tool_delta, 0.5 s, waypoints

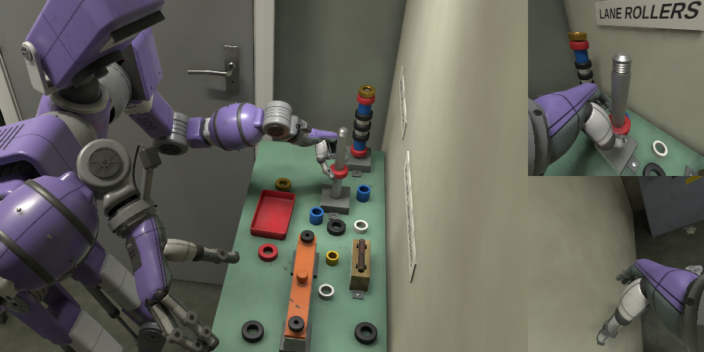R -55 594 460, 85 52 -5, -21 25 -95, 96, tips 15 -12 123, 21 106 124, 4 106 125, -13 107 122. L 193 953 1150, 41 83 -38, -67 -1 -74, 27, tips 15 -18 124, 15 -76 125, 7 -44 63, -10 -42 56. Base. Camera 1852, 0 65 76, 100 0 0

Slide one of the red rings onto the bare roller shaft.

R500500500 L464500554500500500485t501489498i501510499m500500500r500500500 B500500500
